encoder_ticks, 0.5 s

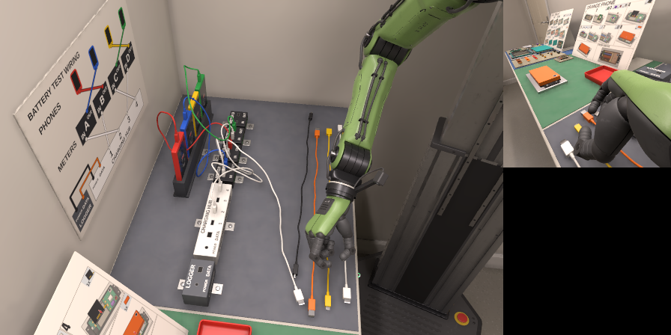R joints -39 22 105 -6 69, 318 -232 69, 45 49 -75, 82 -55 14, 12, tips 18 28 106, 17 67 108, 6 43 74, -10 40 66. Torso joints 879. Base. Camera 788 -190 824, -61 -31 -73, -45 89 0
1604,2297,3240,1982,2829,12,18,28,106,17,67,108,6,43,74,-10,40,66,879,0,0,2048

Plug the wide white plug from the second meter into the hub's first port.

1625,2312,3227,1938,2862,12,18,28,106,17,67,108,6,43,74,-10,40,65,879,0,0,2053
